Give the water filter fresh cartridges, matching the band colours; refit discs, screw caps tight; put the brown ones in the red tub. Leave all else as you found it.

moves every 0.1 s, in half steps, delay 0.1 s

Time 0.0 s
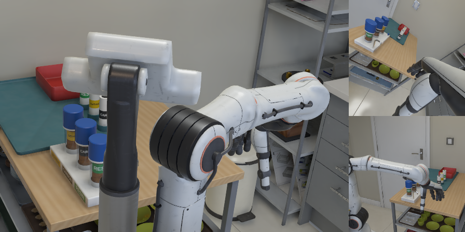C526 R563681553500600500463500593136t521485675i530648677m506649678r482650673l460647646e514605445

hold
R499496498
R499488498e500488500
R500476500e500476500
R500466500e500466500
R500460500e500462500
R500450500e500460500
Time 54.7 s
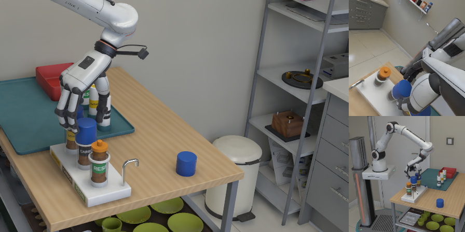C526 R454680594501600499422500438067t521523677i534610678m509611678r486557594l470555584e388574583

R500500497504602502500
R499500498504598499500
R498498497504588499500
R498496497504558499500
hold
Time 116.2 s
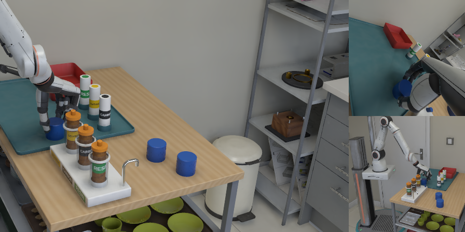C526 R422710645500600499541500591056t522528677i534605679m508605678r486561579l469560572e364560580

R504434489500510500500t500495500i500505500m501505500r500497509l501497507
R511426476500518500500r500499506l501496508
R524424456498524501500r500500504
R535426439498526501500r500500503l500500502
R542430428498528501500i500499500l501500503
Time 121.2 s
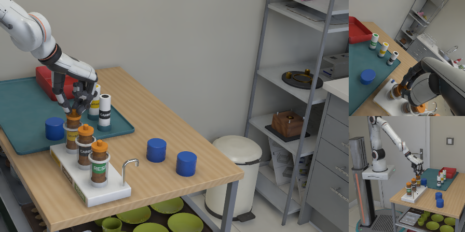C526 R442680614500600499578500562007t522553675i533580678m508581677r486559582l469559574e340554562

R543466525500496500500t500502500r499501499
R563490537500494500500i499498499l500500499
R570522539500494500500t500501500i500499499
R561552535500496500500t500502500
R552572530502496499500i500499500r500501499
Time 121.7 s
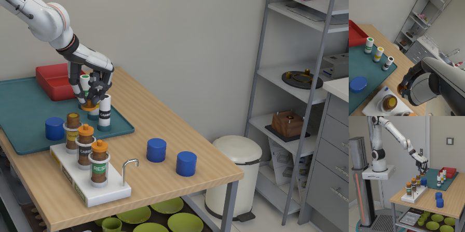C526 R454676621500600499576501565006t522553675i533580677m508580677r485560581l469559574e350555566

R545580528503494498500t501504499i499498500m500499500r500501498l500501499
R544582526
R543580525502496496500t501505499i499496499m500497499
R541580523502496496500
R537578521502496496500t500504499
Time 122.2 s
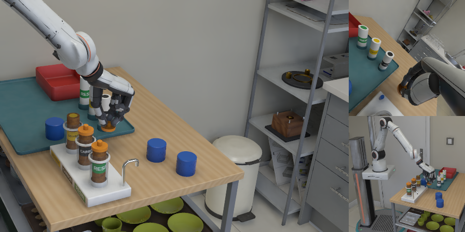C526 R467698628499600499572502569005t522554675i533580678m508580677r486561580l468560573e375564575

R528570516502496496500t500505499i500496499
R516554508
R506536501
R502518499t500506498m500497499
R500504500502500499500
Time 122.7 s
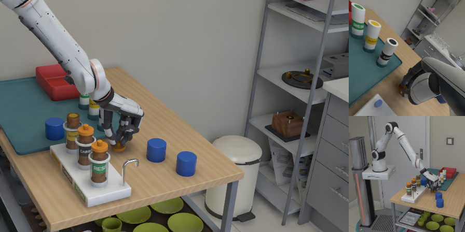C526 R474716632500600499570501571003t522554676i533578677m508579677r486561580l468560573e389574581

R499500498t500503499m500498500
hold
Rr500500501l501499501
Rt500502500i500499500m500499500l501500500
Rt500501500i500501500m500500499r500500499l500501500
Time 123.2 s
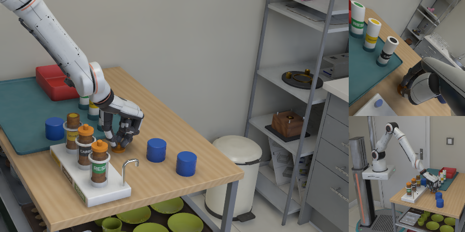C526 R474717632500600500570500571003t522554676i533578677m508579678r486561580l468559573e390575581

Rt500499500m500501500r500500499l500501500
R497500500500502500500t500498500i500502500m500502500
Rt500497500i500503500m500503500
Rt500497500i500504500m500504500
R499484498t500497500m500504500
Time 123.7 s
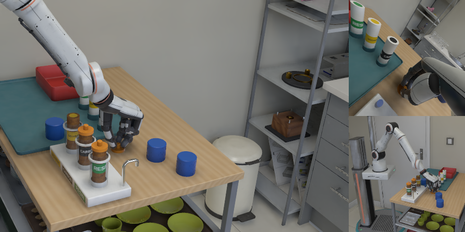C526 R474717632500600500571500570008t522552676i534581678m508581677r486561580l468560573e390575581

R499462498t500497500i500504500m500503500r500499502l500499502
R494438489t500497500m500502500r500497509l501496505
R487420477500504500500r500498506l502495506
R479412461498510501500t499498501l502498507
R472412448498514501500r500500503
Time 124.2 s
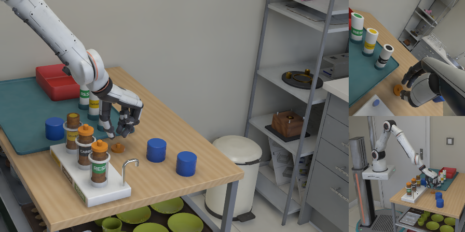C526 R473705630501600500572500570017t522548676i534586677m508586677r486558587l469556578e382568578

R468418444498514501500m501501500l500501504
R466420441498514501500i500501501r500500503
R465424436500514503500r500500503l500500502
R462430430498516504500r500500503
R461448421497516502500l501499501
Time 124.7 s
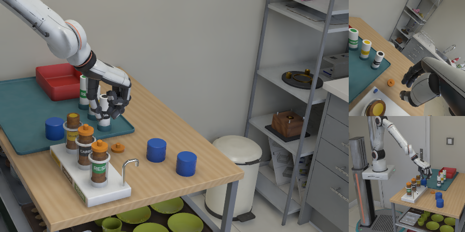C526 R465682615501600501581499559020t521546677i534587678m509587677r486558591l469556583e359557568

R456468415497516502500r500499502
R459486423498514504500
R470500442498510504500
R483506465497506502500
R493506485
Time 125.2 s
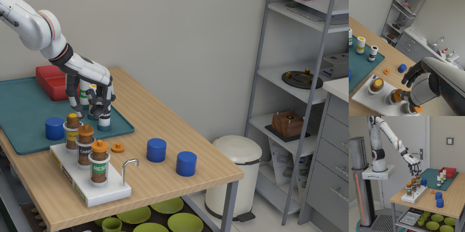C526 R455674595501600501588499547020t521546677i534587678m509587677r486557594l470555584e341554562

hold
hold
R499502498
R499514498
R499530498
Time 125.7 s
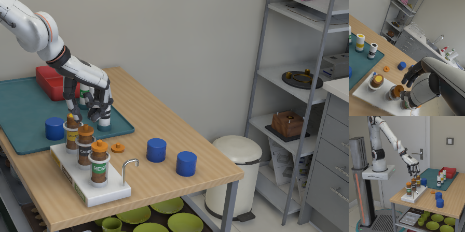C526 R454675593500600499589500546020t521546677i534587678m509587677r486557594l470555584e340554562

R499532498
R499524498
R499512498
hold
hold
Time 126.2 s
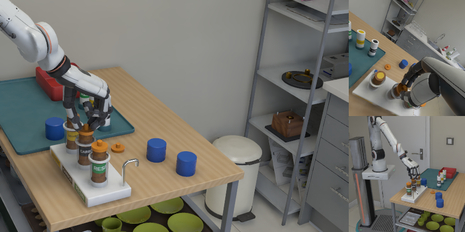C526 R454681593500600499589500546019t521546677i534587678m509587677r486557594l470555584e345554562

Rt500504500i500496500m500498501
Rt500506500i500494500m500496501
Ri500493499m500495500
R498502501500498500500t500502499m500494499
Rt501504499m499498499r500500499
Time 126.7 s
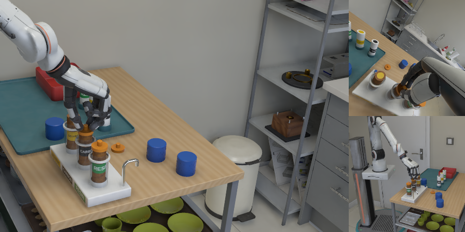C526 R454681593500600499589500546011t521551677i534582678m509583678r486557594l470555584e344554562

Rt501507498i499497499m499498499r500501496l500501497
R500500500500498500500r500500496l501500496
Rr500500496l501501496
R500498500500502500500t501506498i499496499m500499499r500500496l501501496
R500492500500506500500t501507498r500500496
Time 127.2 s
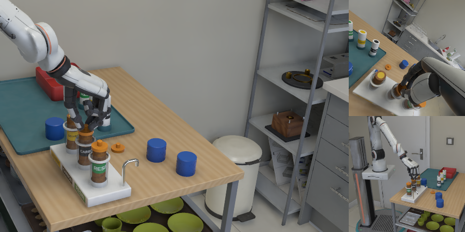C526 R454681593500600499588500548006t521553676i534581678m508580677r486557589l470556581e345554562

R500476500500508500500t501506499r500501496l500501497
R501464502500512500500t501502500m500501501r500501496l500501497
R515462509500516500500l500501497
R531470519500518500500t501504498m500500501r499501498
R540484524500520500500t501506498i499495498m500499499r499502498l500501498
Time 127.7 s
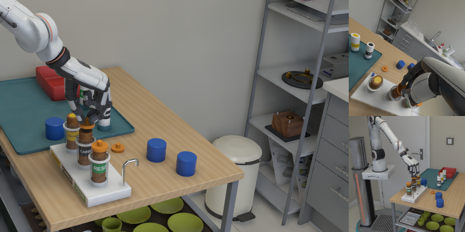C526 R455675594500600500592500539006t521553677i534581678m508580677r486558583l470558576e341554562

R540500527500520500500r499502498l500501498
R538516526500520500500t502506498m500499499r500502498
R536528523499518498500r500502498
R532538521500516497500l500500499
R528544519500516497500
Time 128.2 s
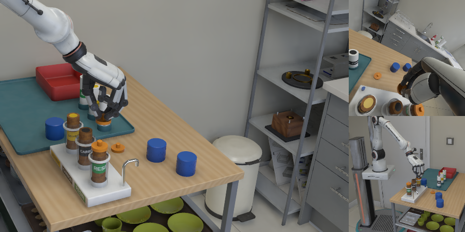C526 R466676601499600499598501522004t520554676i534581678m508579676r486561581l469559573e351555565

R524546514500516497500
R524548514500516497500
R525552516500518497500
R529556518500520497500
R532564521499524498500
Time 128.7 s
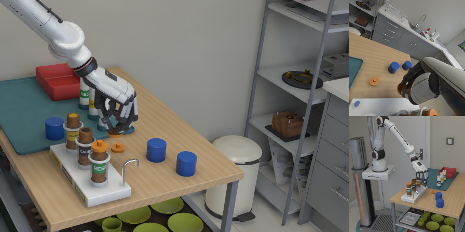C526 R473690606499600500600501506004t520554676i534581678m508579676r486561580l469559572e365559572

R535570521499528498500
R529576518500530497500
R520580512500530497500
R509568505500526497500
R501546502500520497500
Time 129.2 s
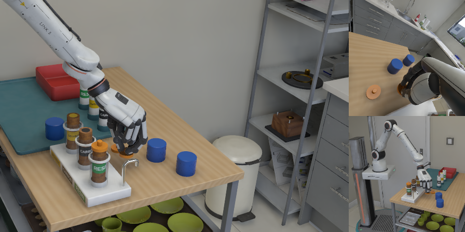C526 R481711611499600499598501480004t520554676i534581678m508579676r486561580l469559572e383571583

R497522500500512497500
hold
Rt503504499r500500499
Rt502501500i499496499m500501501r500499500
Rm500502501r500499502l501499502
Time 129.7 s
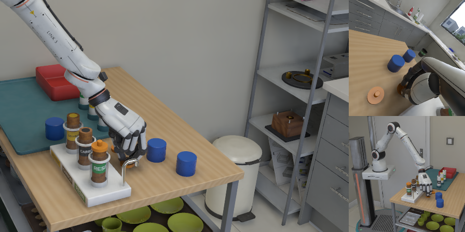C526 R482717611500600500596500471004t520554676i534581678m508579676r486561580l469559572e387574586

Rr500498504l501499503
Rr500499504l501499504
R498498497i500497499
hold
hold
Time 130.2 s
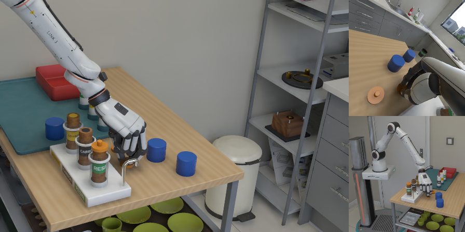C526 R482717611500600500596500471006t521553676i534580678m508581677r486559584l469558576e387574586

Rr500499501
Rt500501500i500499500r500500501
Rt500499500i500501500r500500499
R497498500500498500500t500499500m500501500r500501499
Rt500498500i500502500m500503500
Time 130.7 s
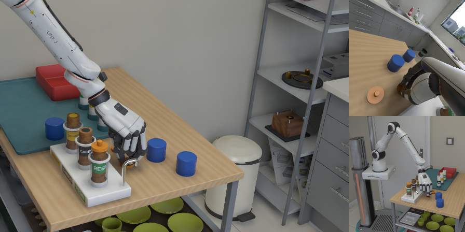C526 R482717611500600500596500471007t521552676i534581678m508581677r486559585l469558577e387574586

R499494498500498500500t500497500i500503500m500504500
R499476498500496500500t500496500i500505500m500504500r500500501
R496456495500492500500r500499503l500498503
R492432483500484500500t501497500m500502501l501498506
R486418470500476500500r500500503
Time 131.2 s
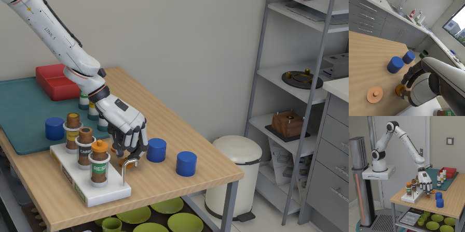C526 R481712611500600499597500475016t520548676i534586678m508585677r486559585l469557577e384572584

R481414457501474502500r500500503l501499503
R476424447500474503500l500500503
R477434449498478501500r499500503
R480444455501484502500r499500503
R481452464501488502500r500499502
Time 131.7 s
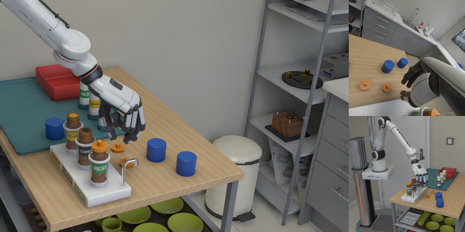C526 R477691600501600499600499498019t521546676i534586678m508586678r486559590l469555584e368560571

R484456467498488501500r500499502
R485462468500488503500
R486468470500488503500r500499501
R486472470500488503500r500499501
R484474467501488502500
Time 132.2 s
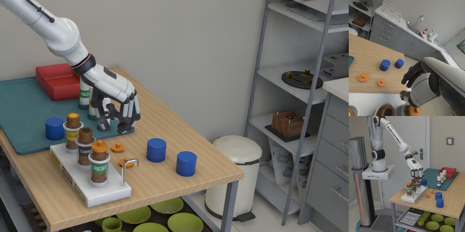C526 R473680591500600499600500510019t521546676i534586678m508586678r486558593l469555585e357556565

R483476465500488500500
R482480461500486500500
R482486458498486501500
R481492457498486501500
R481498457501486502500
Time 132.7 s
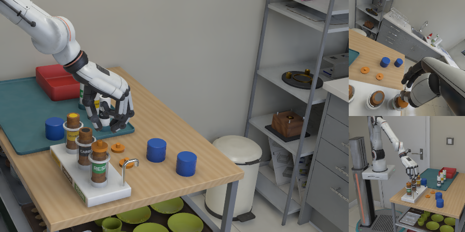C526 R469674581500600499598500522019t521546676i534586678m508586678r486557594l469555585e349555562

R483502460501488502500
R490504477
R495502494
hold
hold
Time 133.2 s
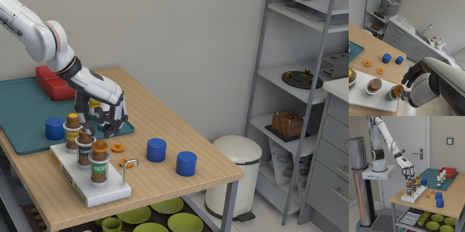C526 R465674573500600500596500529019t521546676i534586678m508586678r486557594l469555585e347555561

R500516500
R500530500
R499532498
R499524498
R499512498
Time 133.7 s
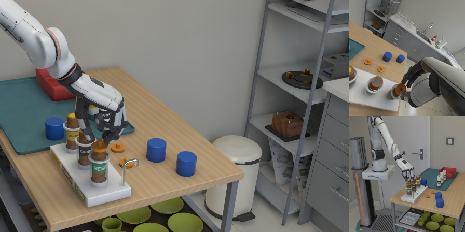C526 R465679573499600499596501529019t521546676i534586678m508586678r486557594l469555585e351555561

R500502500
hold
hold
Ri499501500
hold
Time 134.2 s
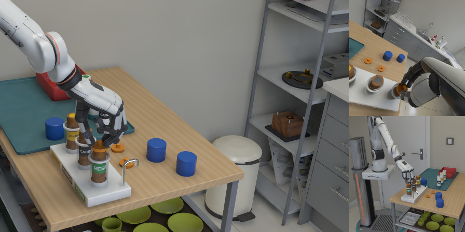C526 R466681573499600499596501529019t521546676i534586678m508586678r486557594l469555585e352555561

R500500503
hold
hold
hold
R499500498500498500500t500504500i501496500m500495500
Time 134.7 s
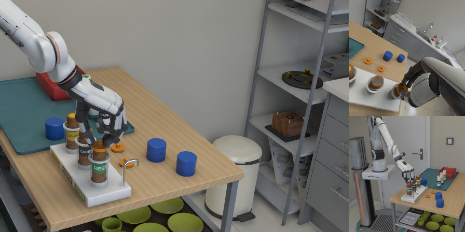C526 R466681573500600499596501529019t521546676i533587678m508586678r486557594l469555585e352555561

hold
Rt500504500i500495500m500495500
R498500501500498500500t500504500i500495500m500496500
hold
Rt500501500i500500499m500499500
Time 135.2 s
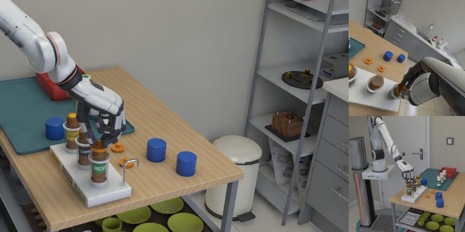C526 R466681573500600499595501531009t521550676i534581678m508581678r486557594l469555585e352555561

R500500500t501504499i499499499m500499499r500500498l501500498
Rt501505498r500500496l501501496
R500496500t500503499r500500496
R500490500499502498500i500498500m500499500r500500496l501501496
R500476500r500501496l500501497
